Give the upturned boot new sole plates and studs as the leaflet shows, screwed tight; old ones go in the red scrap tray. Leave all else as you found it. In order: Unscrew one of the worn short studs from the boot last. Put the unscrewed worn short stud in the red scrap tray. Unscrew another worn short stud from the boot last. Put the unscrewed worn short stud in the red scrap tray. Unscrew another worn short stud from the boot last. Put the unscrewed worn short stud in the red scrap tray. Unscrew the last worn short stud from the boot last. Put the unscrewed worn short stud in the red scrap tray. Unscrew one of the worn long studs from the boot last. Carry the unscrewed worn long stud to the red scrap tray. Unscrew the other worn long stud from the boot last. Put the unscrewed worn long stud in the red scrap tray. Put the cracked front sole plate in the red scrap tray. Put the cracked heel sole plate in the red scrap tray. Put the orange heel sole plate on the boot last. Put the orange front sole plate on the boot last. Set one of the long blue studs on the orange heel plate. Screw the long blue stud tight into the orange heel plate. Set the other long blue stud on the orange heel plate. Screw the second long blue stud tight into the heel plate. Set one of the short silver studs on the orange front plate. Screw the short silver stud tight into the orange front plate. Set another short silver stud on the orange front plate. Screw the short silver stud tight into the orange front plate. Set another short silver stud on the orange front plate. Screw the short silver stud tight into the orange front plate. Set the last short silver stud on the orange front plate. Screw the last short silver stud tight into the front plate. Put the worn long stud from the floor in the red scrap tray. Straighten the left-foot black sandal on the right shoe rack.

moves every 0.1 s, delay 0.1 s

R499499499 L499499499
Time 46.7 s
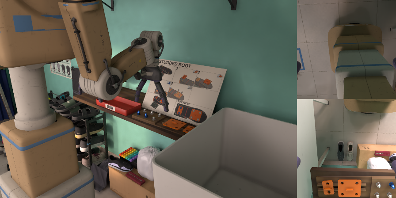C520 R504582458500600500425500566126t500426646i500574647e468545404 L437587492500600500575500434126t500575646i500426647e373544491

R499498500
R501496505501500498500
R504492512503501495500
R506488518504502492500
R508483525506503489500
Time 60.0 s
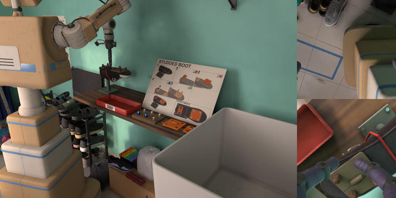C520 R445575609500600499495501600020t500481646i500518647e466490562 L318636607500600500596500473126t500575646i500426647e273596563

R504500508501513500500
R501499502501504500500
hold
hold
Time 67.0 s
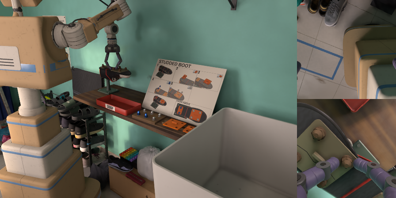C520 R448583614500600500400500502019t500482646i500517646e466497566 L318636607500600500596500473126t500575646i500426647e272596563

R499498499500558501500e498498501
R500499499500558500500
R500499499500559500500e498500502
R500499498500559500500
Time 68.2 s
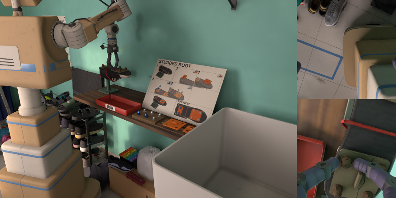C520 R448583614500600500547500588019t500482646i500517646e466498566 L318636607500600500596500473126t500575646i500426647e273595563

hold
Rt500505500
Rt500505500i500499500
Rt500503499i500495498
Rt500509495i500484493
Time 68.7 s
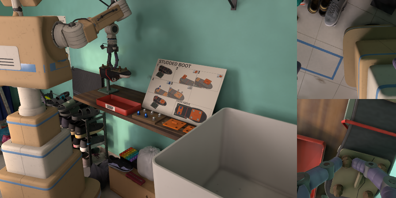C520 R447583614500600500547500588011t500487646i500515647e467498566 L318636607500600500596500473126t500575646i500426647e273595563

Rt500516492i500474487
Rt500518491i500472485
R499498499500496500500i500473486
R499498499500476500500
R499498499500454500500
R499498499501443500500
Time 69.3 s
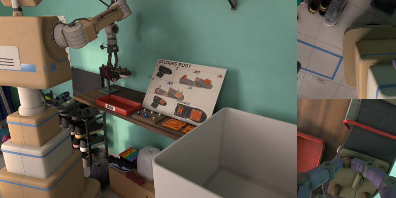C520 R447583614500600500541500591008t500488645i500512646e466497566 L318636607500600500596500473126t500575646i500426647e273595563

R499498499501441500500e494490499
R499498499500441500500
R499498499500441500500
R499498499500441500500e498499501
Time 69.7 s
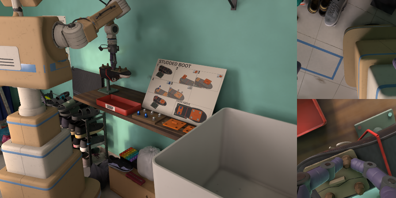C520 R448583614500600500451500587008t500488645i500512646e465494565 L318636607500600500596500473126t500575646i500426647e272596563

R499498498500441500500e500503502
R499498498500440500500
R499498499500441500500e499502502
R499498498500441499500
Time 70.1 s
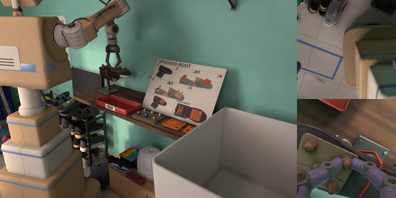C520 R448583614500600500402500519008t500488645i500512646e464493565 L318636607500600500596500473126t500575646i500426647e272596563

R499498498500442500500e499501501
R499498498500440500500
R499498498500440500500e500501501
R499498498501440500500
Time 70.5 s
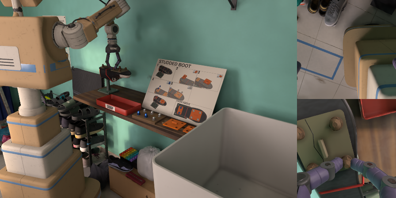C520 R447583614500600500416499446008t500488645i500512646e464493565 L318636607500600500596500473126t500575646i500426647e272596563

R499498498500441500500e499502502
R499498498500442500500
R499498499500440500500e499502502
R499498498500440500500
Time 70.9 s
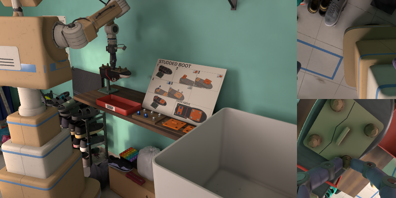C520 R447583614499600500498500400008t500488645i500512646e464493565 L318636607500600500596500473126t500575646i500426647e272596563

R500498498500440500500e499502502
R500498498501440500500
R500498499501440500500e500502501
R499498499500441499500
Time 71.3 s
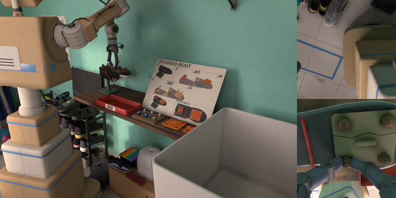C520 R447583614499600500576500435008t500488645i500512646e464493565 L318636607500600500596500473126t500575646i500426647e272596563

R499498499500444500500e499503503
R499498499500465500500
hold
hold
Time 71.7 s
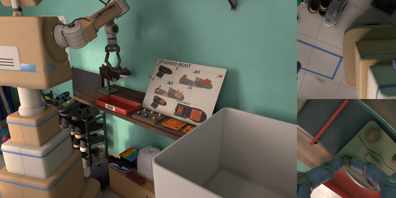C520 R447583614500600500600500502008t500488645i500512646e464493565 L318636607500600500596500473126t500575646i500426647e272596563

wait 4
R499497499
hold
hold
Rt500514494i500480491
Rt500505498i500493497
R499497499500504500500t500499500i500501500
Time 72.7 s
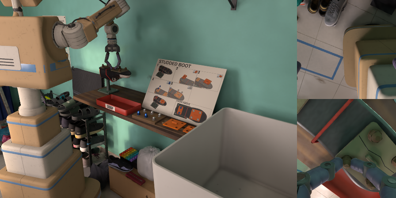C520 R447583614500600500600500503008t500488646i500512646e464493565 L318636607500600500596500473126t500575646i500426647e272596563

R499497499500511500500t500497500i500503500
R499498499500529500500t500496500i500503500
R499499498500547500500
R499499498500557500500
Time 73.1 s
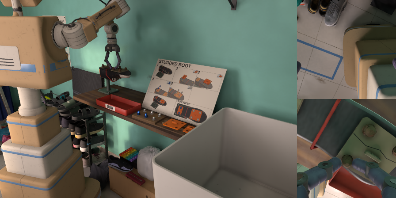C520 R447582614500600500597500474016t500484646i500516647e465494565 L318636607500600500596500473126t500575646i500426647e272596563

R500499499500559500500i500500499e501505502
R500499499500559500500
R500498499500559499500t500499500i500501500e499502502
R499499499500558500500e497498501
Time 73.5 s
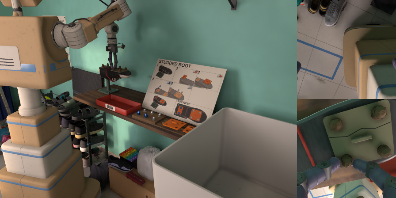C520 R447582614500600500543500410017t500483646i500516646e466497566 L318636607500600500596500473126t500575646i500426647e273596563

R499499499500558500500
R500498499500558500500e498500502
R500499499500559500500i500501500
R499499499500558500500e498500502
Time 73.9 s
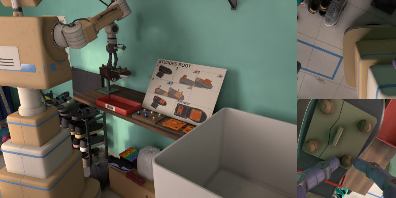C520 R447582614500600500470500405019t500482646i500517646e466497565 L318636607500600500596500473126t500575646i500426647e272596563

R499499498500559500500
R499498499500559500500e497498501
R500499499500560500500
R499498499500560500500e497499502
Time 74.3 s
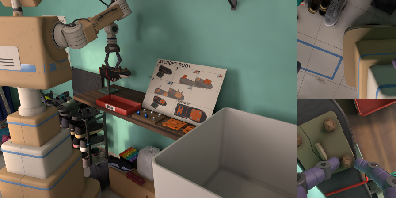C520 R447582614500600500405500470019t500482646i500518646e466497565 L318636607500600500596500473126t500575646i500426647e272596563

R499499498500559500500
R499499498500557500500e498498501
R500499499500558501500
R499498499500559500500e498500502
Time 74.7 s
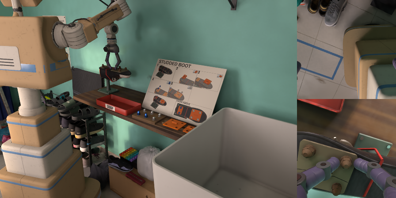C520 R447582614500600500416500554020t500482646i500518646e466497566 L318636607500600500596500473126t500575646i500426647e272596563

R500499499500558500500e497499502
R499498499500558500500e498499501
R500499499500559500500e499500501
R500499499500558500500
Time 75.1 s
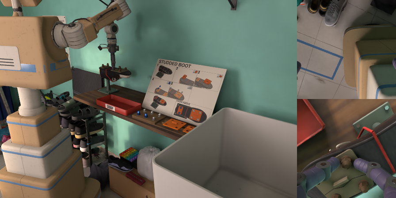C520 R447582614500600500485500599020t500482646i500518646e466496566 L318636607500600500596500473126t500575646i500426647e273596563

R500499499500555500500
R499499499500534500500
hold
hold
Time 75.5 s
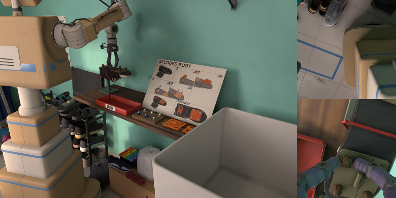C520 R447582614500600500547500588020t500482646i500518646e467498566 L318636607500600500596500473126t500575646i500426647e273595563

R500499498500500500500
Rt500505500i500496500
hold
Ri500496500
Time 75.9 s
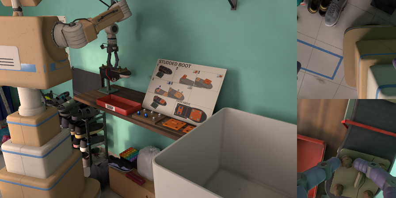C520 R447583614500600499547500588016t500484646i500517646e467499566 L318636607500600500596500473126t500575646i500426647e273595563

Rt500505500i500496500
Rt500501500i500499500
Rt500507497i500489496
Rt500514493i500478490
Rt500518490i500472485
Ri500474486
Rt500519491i500473486
R499498499501496500500
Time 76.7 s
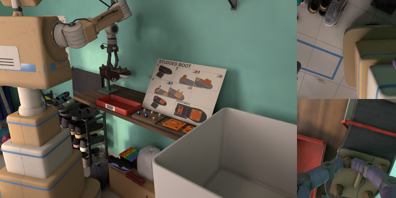C520 R447583614500600499547500588008t500488645i500513646e467499566 L318636607500600500596500473126t500575646i500426647e273595563

R499498499501476500500e497494499
R499498499500454500500
R499498499500443500500
R499498499500442500500
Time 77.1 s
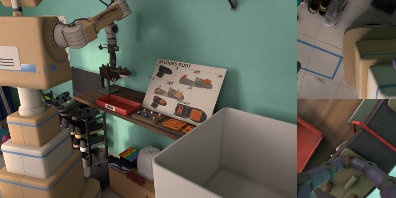C520 R447583614500600500504500600008t500488645i500513646e466497566 L318636607500600500596500473126t500575646i500426647e272596563

R499498499500441500500e493490500
R499498499500441500500
R499498499500440500500e497497501
R498498499500441500500
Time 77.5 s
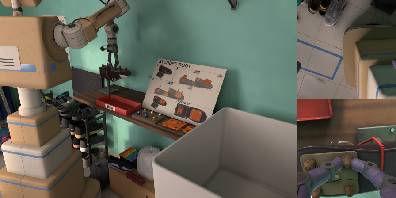C520 R448583614500600500433500574008t500488645i500513646e464493565 L318636607500600500596500473126t500575646i500426647e272596563

R498498499500440500500e499502502
R498498499500440500500
R499498499500441500500e499501501
R498498498500442500500
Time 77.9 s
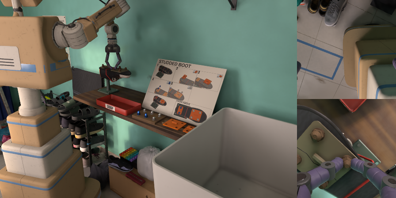C520 R448583614500600500400500496008t500488646i500512646e464493565 L318636607500600500596500473126t500575646i500426647e272596563

R498498498500442500500e500502501
R499498498500440500500
R499498498500441500500e500502502
R499498498500441500500
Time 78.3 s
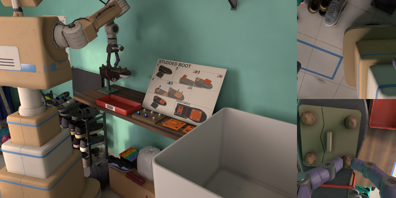C520 R448583614500600500447500415008t500488646i500512646e464493565 L318636607500600500596500473126t500575646i500426647e272596563

R499498498500440500500e499502502
R499498498500441500500
R499498498500441500500e499501501
R499498498501440500500e500503502
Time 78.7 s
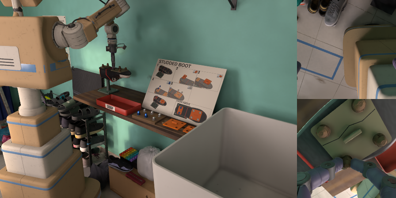C520 R447583614500600500520500402008t500488646i500512646e464493565 L318636607500600500596500473126t500575646i500426647e272596563

R499498498500441500500
R499498498500441500500e499501502
R499498498500441500500
R500498498500445500500e499501501
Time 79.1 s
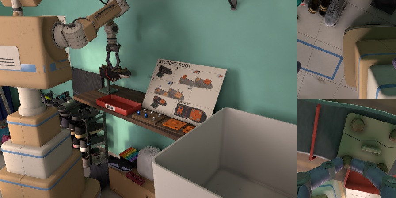C520 R447582614500600500592500462008t500488646i500512646e464493565 L318636607500600500596500473126t500575646i500426647e272596563

R500498498500464500500
hold
hold
hold
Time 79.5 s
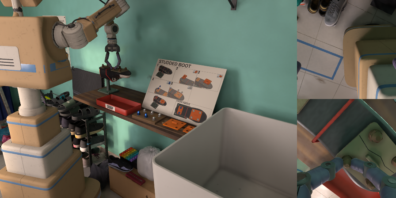C520 R447582614500600500600500504008t500488646i500512646e464493565 L318636607500600500596500473126t500575646i500426647e272596563

Rt500510496i500486494
R499498499500501500500t500500501i500499500
R499498499500504500500t500498500i500502500
R500498499500511500500t500496500i500504500
R500499499500529500500t500496499
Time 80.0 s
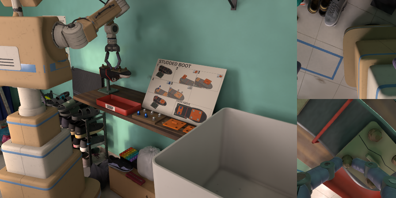C520 R447582614500600499600500499012t500486646i500515647e464493565 L318636607500600500596500473126t500575646i500426647e272596563

R499499499500547500500
R499499499500556499500t500498500
R500498499500559499500i500501500
R500498498500558500500t500499500e501502501
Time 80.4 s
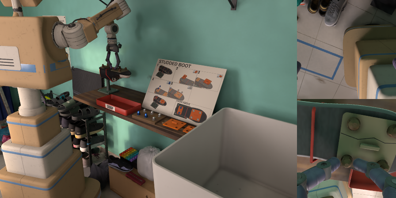C520 R447582614500600500577500437018t500483646i500517647e465496566 L318636607500600500596500473126t500575646i500426647e272596563

R499499498500559500500
R499499499500559500500e498499501
R499499499500559500500
R499498499500557499500e498499501
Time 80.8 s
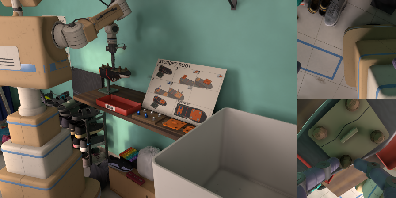C520 R447582614500600500501500400019t500482646i500518647e466496565 L318636607500600500596500473126t500575646i500426647e273596563

R500499499500559500500
R500499499500560500500e498500502
R500499499500558500500e498499501
R499498499500558500500e497499502
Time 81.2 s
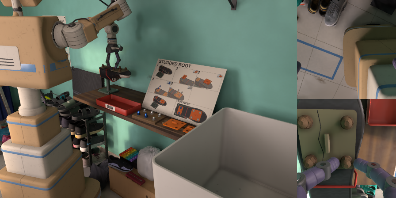C520 R447582614500600500425500433019t500482646i500518647e466497565 L318636607500600500596500473126t500575646i500426647e273596563

R499498499500559500500e498500502
R499499499500559500500
R499499499500558500500e498501502
R499499498500558500500
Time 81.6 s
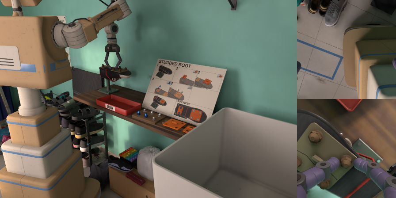C520 R447582614500600500401500514019t500482646i500518647e466497566 L318636607500600500596500473126t500575646i500426647e273595563

R499498499500558500500e498499501
R500499499500558500500
R500499499500559500500e498499501
R499499499500558500500
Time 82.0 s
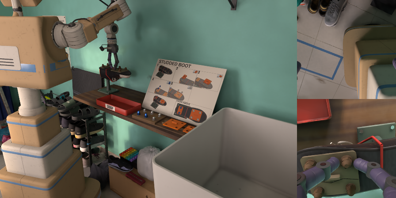C520 R447582614501600500437500578019t500482646i500518647e466497566 L318636607500600500596500473126t500575646i500426647e272596563

R499498499500559500500e498498501
R499499499501558500500
R499499499501555500500e501503501
R500499498500534500500
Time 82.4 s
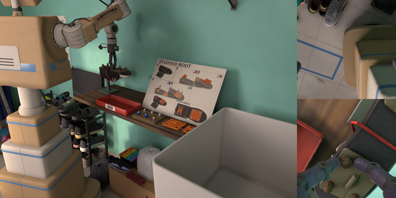C520 R447582614500600500528500596019t500482646i500518647e466497566 L318636607500600500596500473126t500575646i500426647e273595563

R500498499500513500500
hold
hold
Rt500504500i500495500
hold
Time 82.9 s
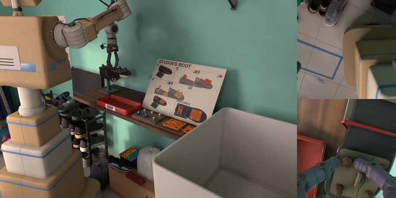C520 R447582614500600500547500588019t500482646i500518647e466497566 L318636607500600500596500473126t500575646i500426647e273595563

Rt500504500i500495500
Rt500504500i500495500
Rt500505500i500500499
Rt500506498i500490496
Rt500512494i500479490
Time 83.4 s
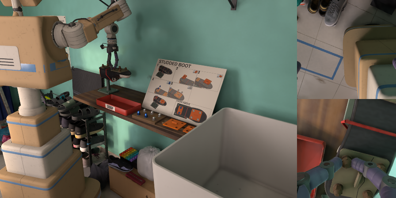C520 R447582614500600500547500588011t500487647i500514647e466497566 L318636607500600500596500473126t500575646i500426647e273595563

Rt500518490i500471484
R499499499500496500500t500517491i500472485
R499499498500476500500t500518491i500472485
R499498498500453500500i500472486
R499498499500443500500e494491500
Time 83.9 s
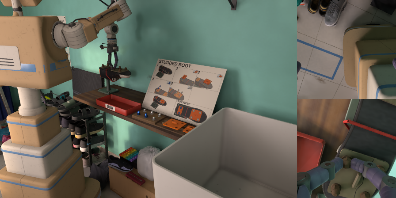C520 R447583614500600500534500594008t500488645i500512646e466497566 L318636607500600500596500473126t500575646i500426647e273595563

R499498499500441500500
R499498499500441500500
R499498499500441500500
R499498499500441500500
